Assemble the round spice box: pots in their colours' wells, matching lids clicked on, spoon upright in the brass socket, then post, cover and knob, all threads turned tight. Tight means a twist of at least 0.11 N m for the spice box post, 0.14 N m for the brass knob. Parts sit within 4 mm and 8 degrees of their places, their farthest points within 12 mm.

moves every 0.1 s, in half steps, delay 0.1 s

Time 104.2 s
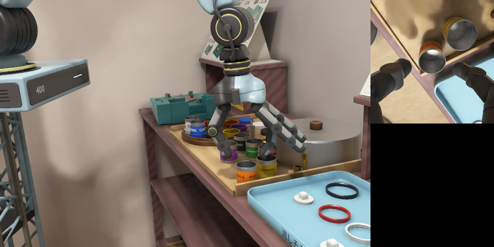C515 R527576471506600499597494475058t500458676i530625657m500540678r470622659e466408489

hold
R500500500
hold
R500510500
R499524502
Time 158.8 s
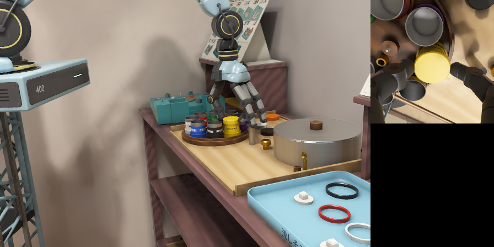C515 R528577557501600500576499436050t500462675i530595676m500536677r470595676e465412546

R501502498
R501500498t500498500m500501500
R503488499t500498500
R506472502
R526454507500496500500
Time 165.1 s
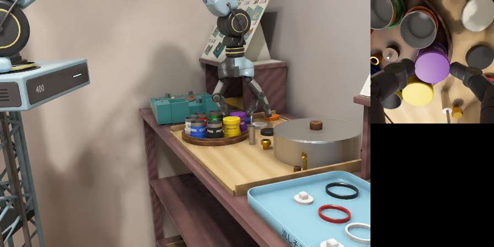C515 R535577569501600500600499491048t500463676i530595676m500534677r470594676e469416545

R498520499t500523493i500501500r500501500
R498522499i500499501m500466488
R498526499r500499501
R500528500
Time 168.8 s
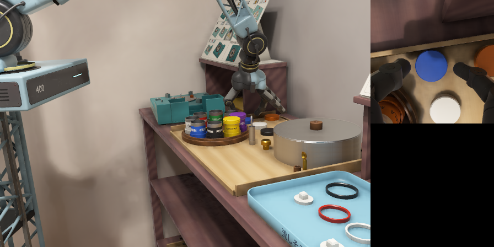C515 R546587603496593537600500509061t500457676i530624657m500541678r470625657e489436529

R500520500t500502500m500498500
R500514500t500505500m500495500
R500508500t500509500m500492500
Rt500511500m500489500
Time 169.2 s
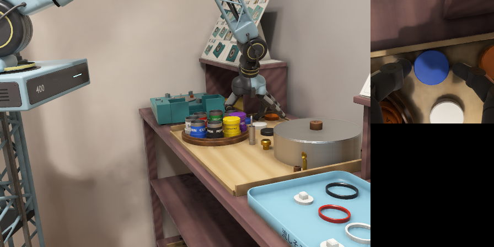C515 R546590603496593537600500509059t500458676i530624657m500540678r470625657e491439529

Rt500503499m500495499r500499501
Rt500507498i500496503m500489497r500495504
Rt500510497i500493506m500483495r500493506
Ri500493506m500484496r500493506
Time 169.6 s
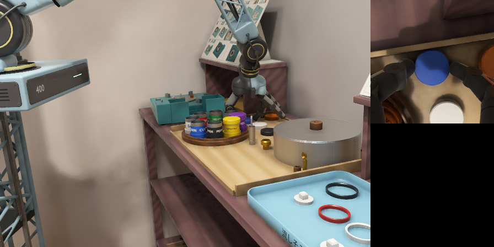C515 R546591603496593537600500509047t500463676i530622659m500534677r470622659e491439529

Rt500511498i500492506m500484497r500492506
R500500500i500492506r500492506
R498490499i500492506r500492506
R497474498500504500500i500492505r500492505
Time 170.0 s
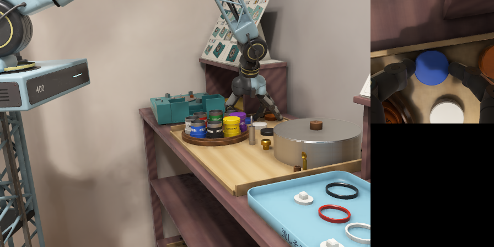C515 R546591603496593537600500509046t500464676i530613666m500533678r470613666e491439529

R493448493501512498500i500492505r500492505
R485430486501520498500
R478430479500528500500i500493504r500493504
R471442475499534502500
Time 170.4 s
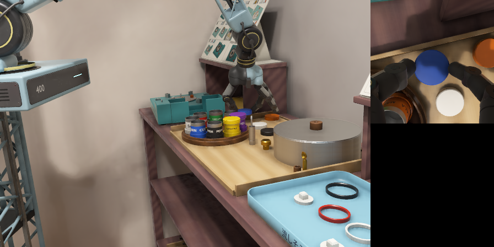C515 R544580601501592538600500499046t500464676i530605672m500533678r470605672e486431527

R469454474499538502500
R470462472500538500500i500496502r500497501
R472470470500538500500
R470476472500538500500r500498501
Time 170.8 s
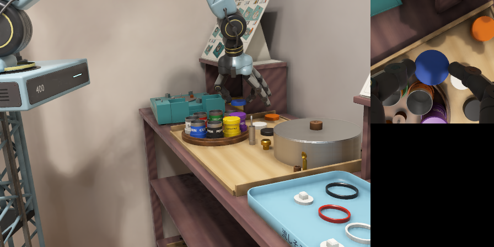C515 R539571596511592537596500472046t500464676i530599675m500533678r470599675e476417527

R469480474499538502500i500498501r500496501
R469482474499538502500
R471486475498538499500
R471488475498538499500
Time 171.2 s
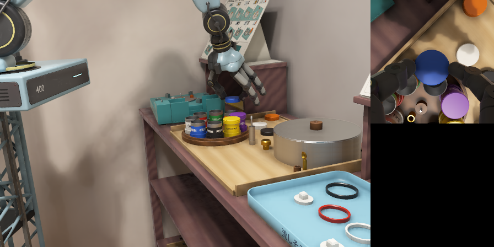C515 R533567590520593533585501447046t500464676i530597676m500533678r470595676e467408529

R469490474500538500500
R471490475500540500500
R472492473497540501500
R470494476497538501500
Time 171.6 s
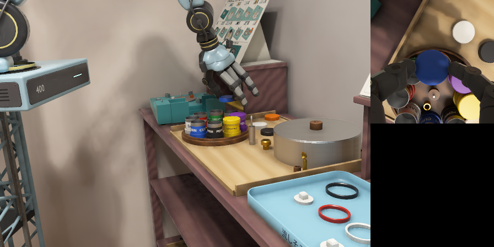C515 R527565584528592526567501426046t500464676i530597676m500533678r470594676e458402533

R470496476500538500500
R470496472500538500500
R470498472497538501500
R470500476497538501500
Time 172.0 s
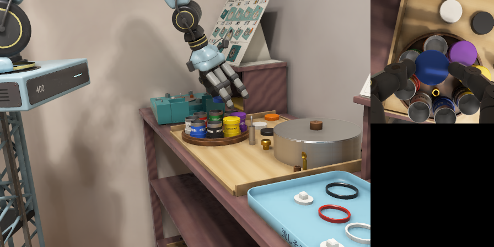C515 R521564579534592518544501410046t500464676i530597676m500533678r470594676e450398541

R470502476498540499500
R472502473498540499500
R471502475499538502500
R473502478499536502500
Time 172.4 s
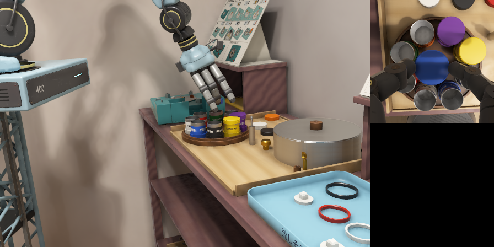C515 R515564573537593507518501402046t500464676i530597676m500533678r470594676e440397552

R476504475498536499500
R472506473498536499500
R471510475497536501500e445524579
R473510476497538501500e444530585
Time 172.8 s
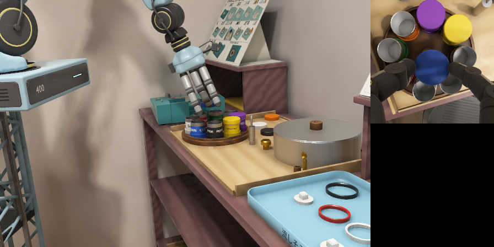C515 R510565568537593498492501400046t500464676i530597676m500533678r470594676e430398565

R472512473497540501500e440538592
R471512475498540499500e442542591
R474516474498536499500e449546584
R476518478498532499500
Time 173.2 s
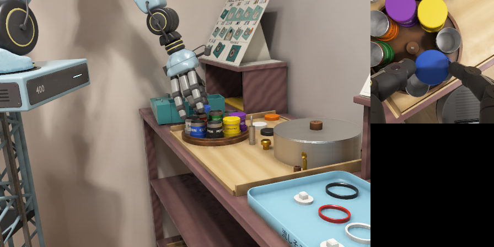C515 R504567563535593488465501406046t500464676i530597676m500533678r470594676e420404581

R483520482498526499500
R489518488500518500500
R493514493499508502500
hold
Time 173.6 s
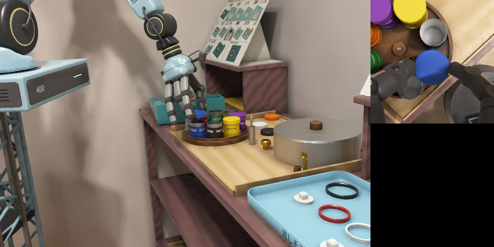C515 R501571560533593482450501413046t500464676i530597676m500533678r470594676e415412592

hold
hold
R502512501
R501526503
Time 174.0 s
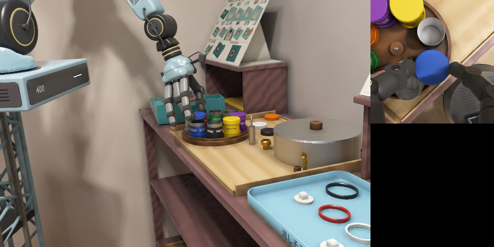C515 R501571559533593481450500413046t500464676i530597676m500533678r470594676e414413593

R502530501
R500524500
R500514500
R500510500
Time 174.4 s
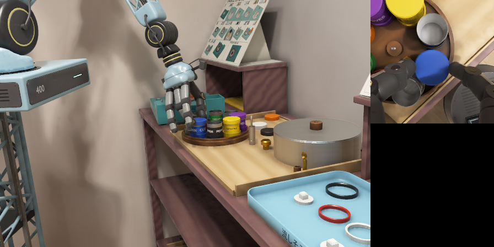C515 R501576560533593481450500413046t500464676i530597676m500534678r470594676e420414592

R500510500
R500508500500500500500
hold
hold
